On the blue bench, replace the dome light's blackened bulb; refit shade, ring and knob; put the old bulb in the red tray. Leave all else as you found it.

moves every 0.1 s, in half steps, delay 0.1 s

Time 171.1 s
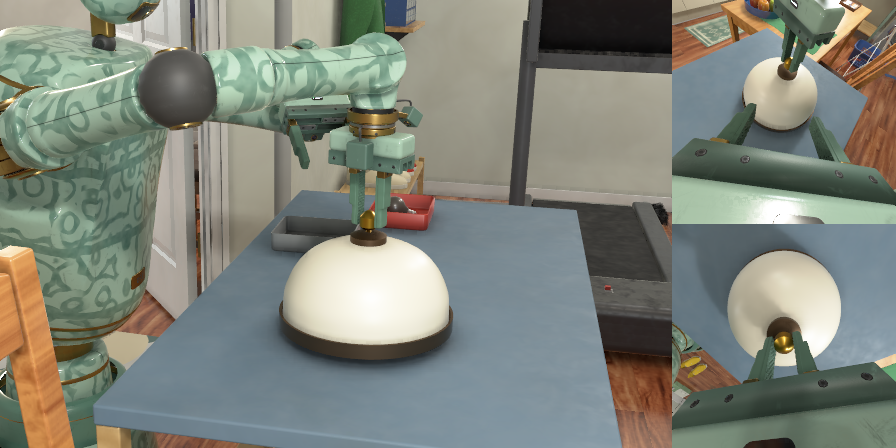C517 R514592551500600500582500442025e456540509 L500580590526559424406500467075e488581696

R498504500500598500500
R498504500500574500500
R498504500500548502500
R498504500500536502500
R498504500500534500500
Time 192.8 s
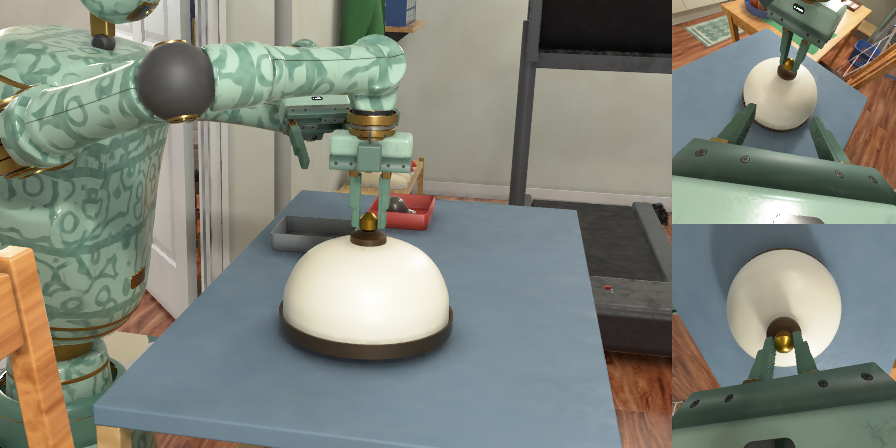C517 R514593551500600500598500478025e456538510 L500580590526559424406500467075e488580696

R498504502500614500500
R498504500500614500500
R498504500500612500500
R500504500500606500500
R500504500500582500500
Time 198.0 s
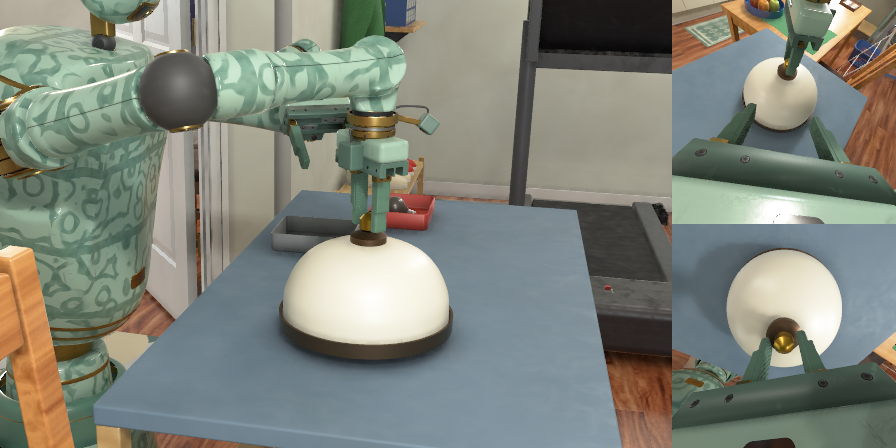C517 R514593551501600500557500418036e456540509 L500580590526559424406500467075e488581696

R500500500500464500500
R500500500500464500500
R498498500500458500500
R498498500500432500500
R498498500500404500500
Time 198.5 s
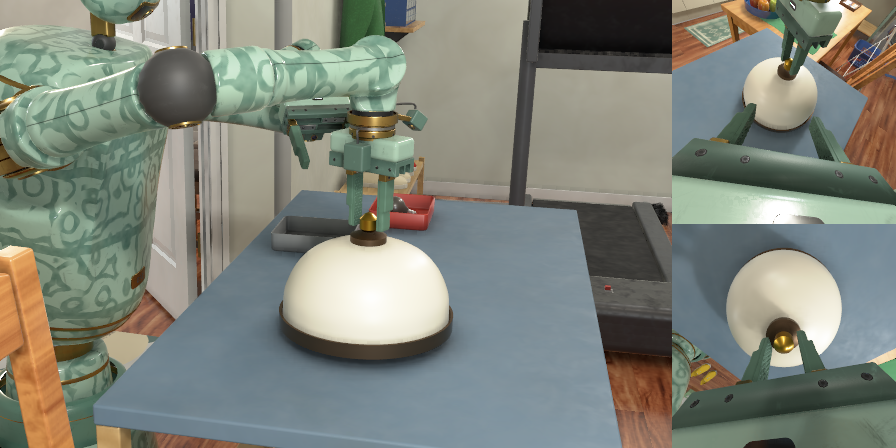C517 R514593551500600500584500446036e456539509 L500580590526559424406500467075e488581696

R500500500500390500500
R500500500500388500500
R498498500500388500500
R498498500500388500500
R498498502500388500500
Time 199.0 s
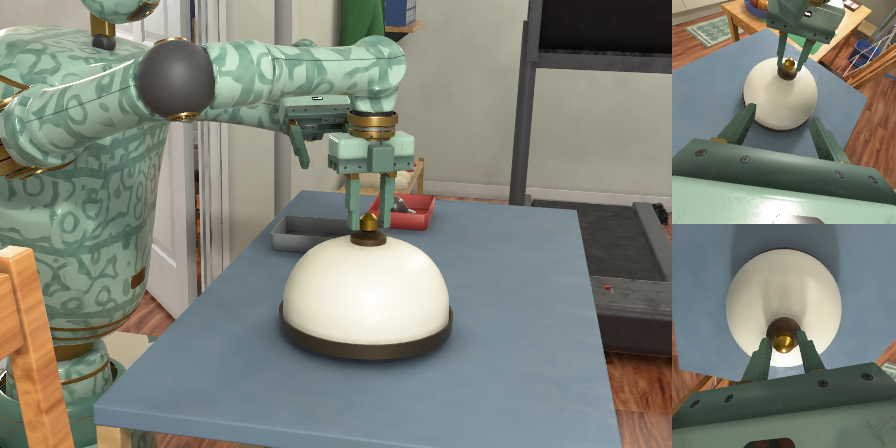C517 R514593551500600500590500543036e455537510 L500580590526559424406500467075e488581696

R500498500500390500500
R498498500500410500500
R498498500500440500483
R498500500500488500500
R500500500500536500500
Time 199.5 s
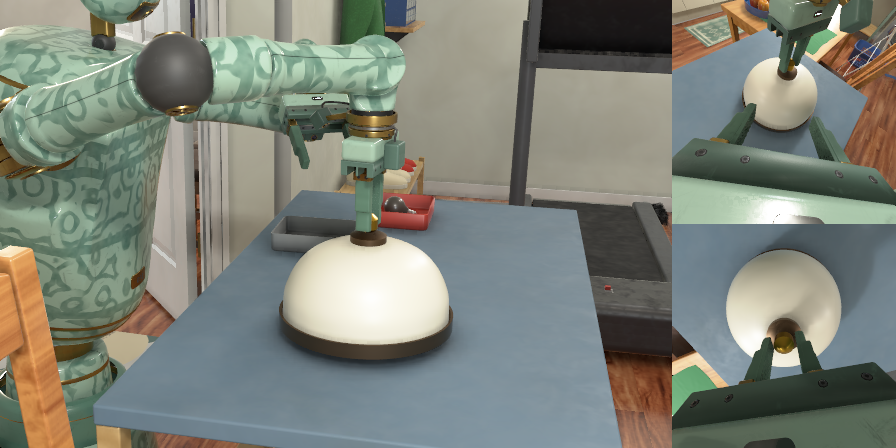C517 R514593551501600500535500594025e455535510 L500580590526559424406500467075e488581696

R500500500500576500500
R500502500500602500500
R500502500500612500493
R500504500500614500504
R500504500500614500500
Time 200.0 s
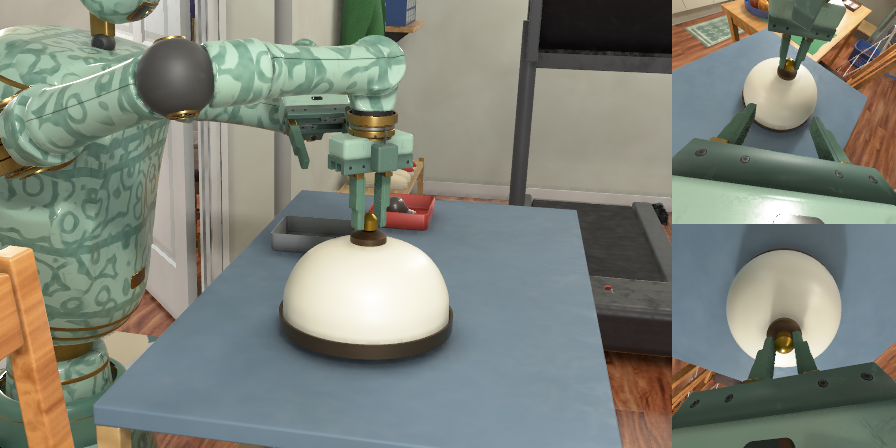C517 R514593552500600500592500540025e455537510 L500580590526559424406500467075e488580696

R500504500500612500500
R498504500500612500500
R498504500500614500500
R498504500500614500500
R498504500500608500500
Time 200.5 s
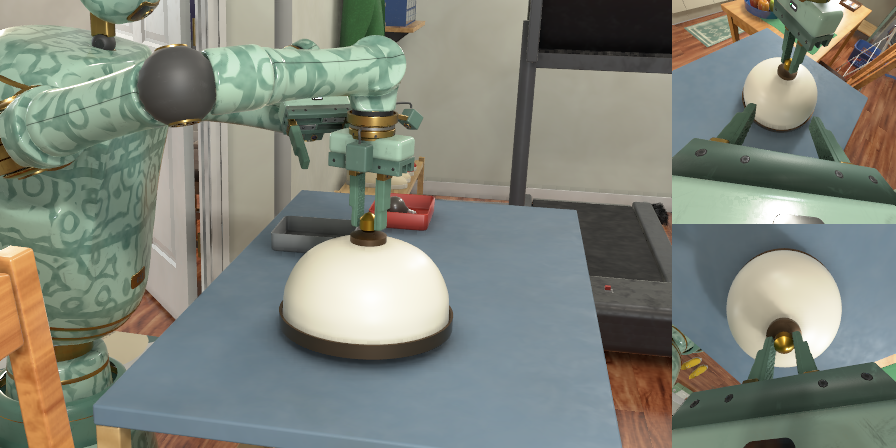C517 R514593551500600500580500440025e456539509 L500580590526559424406500467075e488581696

R498504500500582500500
R498504500500554500500
R498504500500540500500
R498504500500536500500
R498504500500536500500
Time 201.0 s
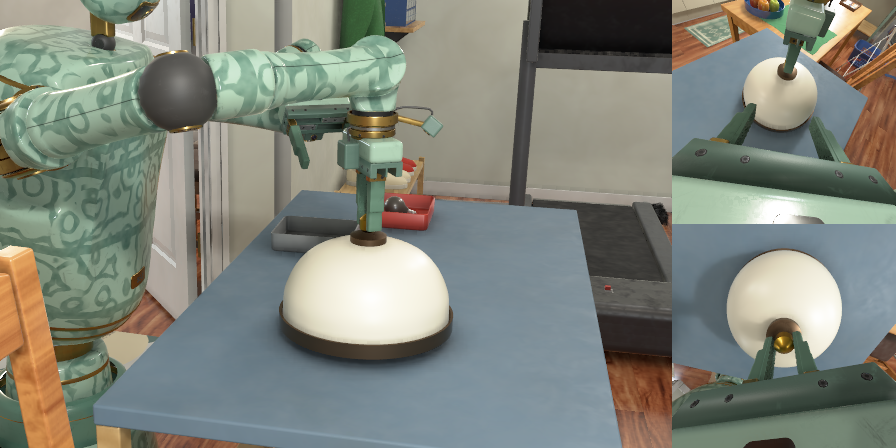C517 R514593551501600500531500405025e456540509 L500580590526559424406500467075e488581696

R498504500500538500500
R498504500500538502500
R498504500500538502500
R498504500500536500500
R498504500500536500500
